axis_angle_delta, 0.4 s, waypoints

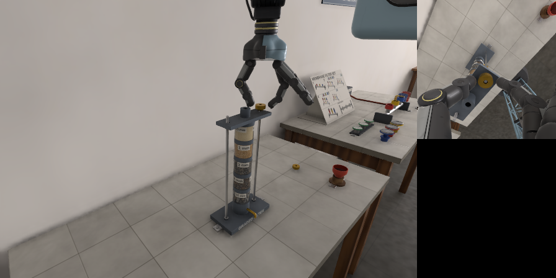R 605 -127 381, 0 -1 -100, -74 -67 1, 38, tips 0 -32 175, 30 124 157, 0 29 178, -30 125 157. Base. Camera 107 344 568, 79 -46 -42, -51 -86 -2

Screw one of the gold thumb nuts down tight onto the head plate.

position: 0.1 0.0 0.0; rotation: 0.00 0.00 1.00 46.6; gripper: 3.7; thumb: 0.0 0.0 0.0; index: 0.0 0.0 0.0; middle: 0.0 0.0 0.0; ring: 0.0 0.1 0.0
base: 0.0 0.0 0.0
